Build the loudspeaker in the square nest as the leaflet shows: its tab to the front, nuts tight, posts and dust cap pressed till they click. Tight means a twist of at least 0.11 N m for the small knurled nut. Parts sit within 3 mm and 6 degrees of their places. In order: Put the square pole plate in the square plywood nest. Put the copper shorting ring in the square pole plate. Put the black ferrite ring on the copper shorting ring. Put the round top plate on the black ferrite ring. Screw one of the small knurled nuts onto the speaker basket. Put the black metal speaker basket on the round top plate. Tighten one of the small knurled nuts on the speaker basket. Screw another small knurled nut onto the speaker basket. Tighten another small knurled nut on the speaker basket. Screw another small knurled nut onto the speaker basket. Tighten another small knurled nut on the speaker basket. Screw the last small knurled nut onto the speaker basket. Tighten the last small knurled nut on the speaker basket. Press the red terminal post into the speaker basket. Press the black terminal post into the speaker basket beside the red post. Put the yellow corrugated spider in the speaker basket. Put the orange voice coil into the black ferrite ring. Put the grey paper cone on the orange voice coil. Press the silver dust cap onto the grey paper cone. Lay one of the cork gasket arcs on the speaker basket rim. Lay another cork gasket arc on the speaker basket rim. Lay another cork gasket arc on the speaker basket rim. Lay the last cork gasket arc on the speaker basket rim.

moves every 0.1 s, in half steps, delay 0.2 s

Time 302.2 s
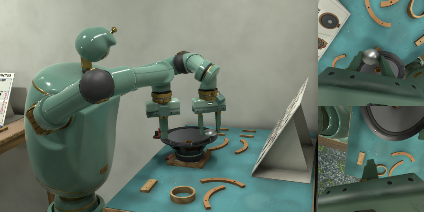C516 R498618563500600499599500514000e456556506 L534621586502600499401502486049e524566658

L446542567
L457542549
L471534533
L485520518
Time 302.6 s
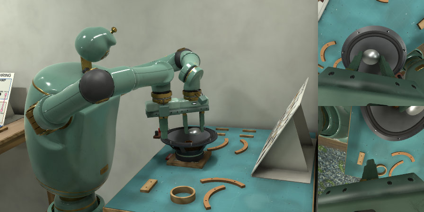C516 R498618563500600499599500514000e456556506 L523628599501600499401501486049e524568672

hold
hold
hold
hold
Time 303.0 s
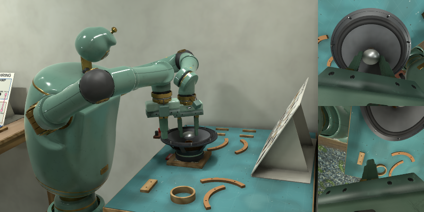C516 R498618563500600499599500514000e456556506 L521630601501600500401501486049e524569674

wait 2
L498512501
L498522501
L498522501
L500518500
L500514500
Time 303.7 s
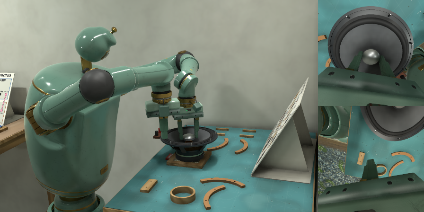C516 R498618563500600499599500514000e456556506 L521633601501600500401501486049e525571674

L497512499
L497508499
hold
hold
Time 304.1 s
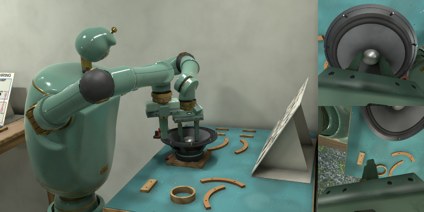C516 R498618563500600499599500514000e456556506 L521635601501600499401501486049e525572674

L498506501
L498510501
L498512501498500501500
L498516501
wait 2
L497506499
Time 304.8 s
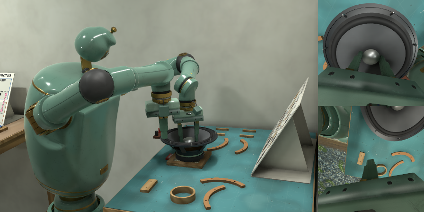C516 R498618563500600499599500514000e456556506 L521636601501600498401501486049e525573674

L497498499
hold
L498498501
hold
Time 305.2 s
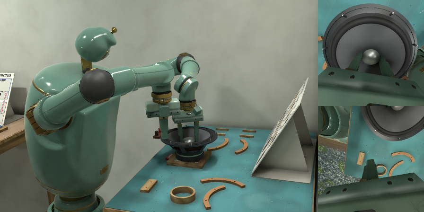C516 R498618563500600499599500514000e456556506 L521635601500600499401500486049e525573674

hold
hold
L500502500
L500504500
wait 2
L498502501
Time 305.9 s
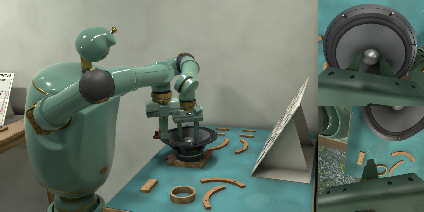C516 R498618563500600499599500514000e456556506 L521636601500600499401500486049e525573674

hold
L498502501500500500514
L498502501500500500507
hold
hold
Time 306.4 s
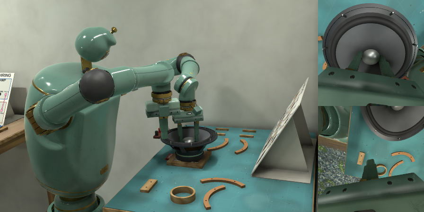C516 R498618563500600499599500514000e456556506 L521635601501600498401500486060e525572674

L500500500
L503480501
L509458504499502498474
L535446512499510498500
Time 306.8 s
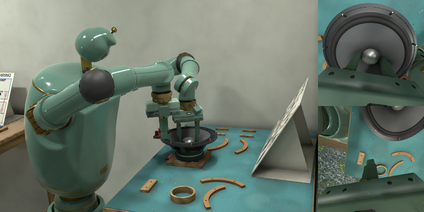C516 R498618563500600499599500514000e456556506 L521635601500600499401500486056e525572674

L565448524500516500500
L588468531501522502500
L598488535502524499500
L601498538502524499500
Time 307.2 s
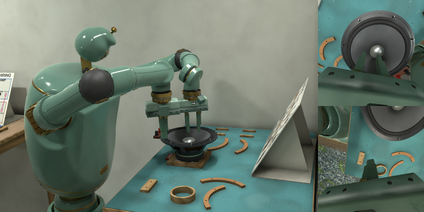C516 R498618563500600499599500514000e456556506 L531624605500600498400500494030e523569678

L601502538502524499500
L597516538501524497500
L596532536501524497500
L587554532501522497500
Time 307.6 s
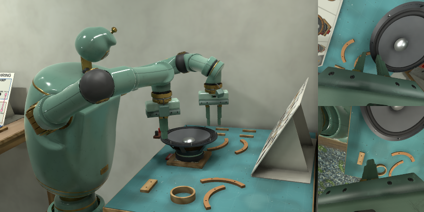C516 R498618563500600499599500514000e456556506 L552623612500600499401500512030e524575680

L577568529499518498500
L571574525499516498500
L567572523501516497500
L552558518501514497500
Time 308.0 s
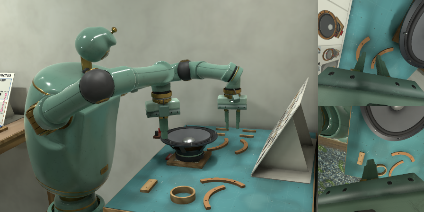C516 R498618563500600499599500514000e456556506 L570635619499600499404500527030e526585677

L536542514501508497500
L517522506501504497500
L505508501
hold
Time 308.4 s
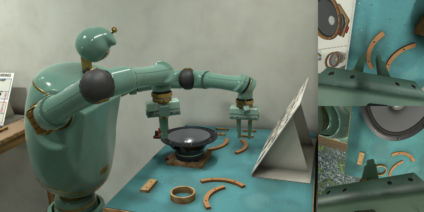C516 R498618563500600499599500514000e456556506 L580645623499600500406500535030e527591672

L499502498499500498500
hold
hold
hold
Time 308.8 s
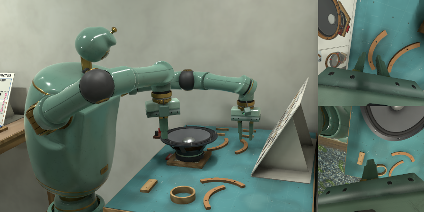C516 R498618563500600499599500514000e456556506 L580646623500600500407501535030e527591672

L500516500
L500532500e499508498
L498538501
L498532501
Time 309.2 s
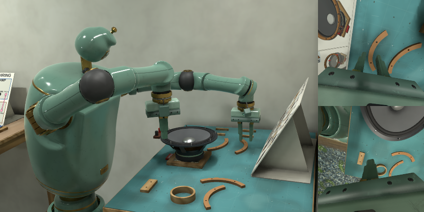C516 R498618563500600499599500514000e456556506 L581650623501600500406501535030e527592672

L497522499
L499512498
L499506498
hold
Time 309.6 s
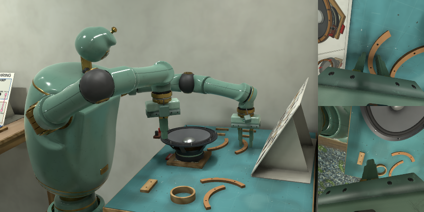C516 R498618563500600499599500514000e456556506 L580653623501600500407501535030e527594672

L498502501
L498502501500502500481
hold
hold
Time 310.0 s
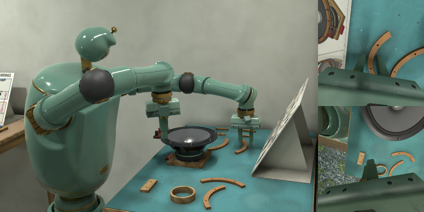C516 R498618563500600499599500514000e456555506 L580654623501600500407501536015e527594672

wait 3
L500474500
L500446500
L498416501
L498400501
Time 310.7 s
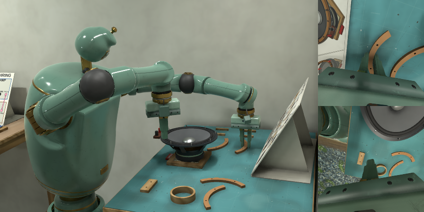C516 R498618563500600499599500514000e456555506 L581650622501600500407501536015e527592672

L498390501500498500500
L491396501500492500500
L459424501500464500500
L421462505501432502500e483452561
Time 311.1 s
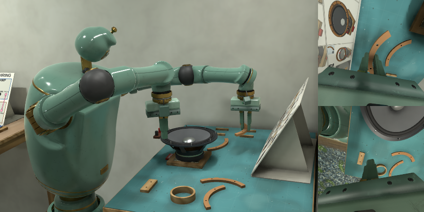C516 R498618563500600499599500514000e456555506 L580626623501600499406501534015e526581672

L396488508501410502500
L388498508499402503500
L386502507498398504500
L386504507498398504500
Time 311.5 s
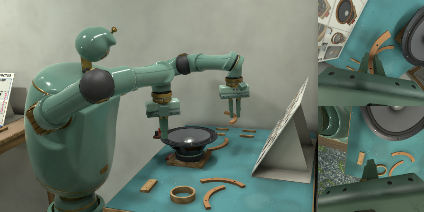C516 R498618563500600499599500514000e456556506 L561621623503600500403503477015e522571686

L387508506499402505500
L396512506500408504500
L419516504499426503500
L444518503499448503500
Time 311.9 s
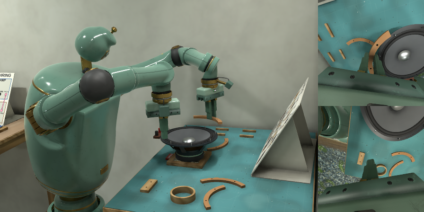C516 R498618563500600499599500514000e456556506 L541622625502600499435500424015e517564695

L469514502499474503500
hold
L497502499500498500500
hold
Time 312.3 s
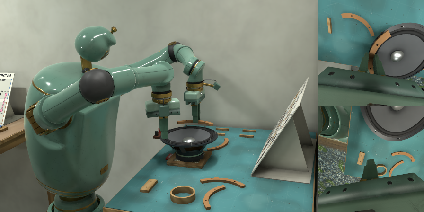C516 R498618563500600499599500514000e456555506 L531624625501600499462499407015e515562697

hold
L498502501
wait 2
L500510500
L500518500500502500500
